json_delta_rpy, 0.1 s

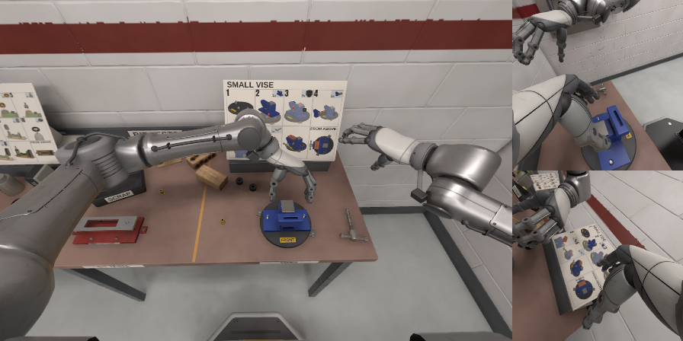R 561 -302 225, 54 13 -83, 57 67 48, 104, tips 9 -10 133, 25 112 135, 7 113 135, -11 113 131. L 459 -103 152, -39 -2 -92, -2 100 -1, 84, tips 10 -1 134, 25 -101 136, 6 -101 136, -12 -102 131. Base. Camera 132 -3 660, 65 0 -76, -1 -100 0

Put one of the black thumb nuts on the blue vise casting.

{"right": {"index": {"index_x": -1.5, "index_y": 0.0, "index_z": 0.0}, "middle": {"middle_x": -0.5, "middle_y": -8.4, "middle_z": -0.5}, "ring": {"ring_x": 0.0, "ring_y": -4.4, "ring_z": 0.5}}}
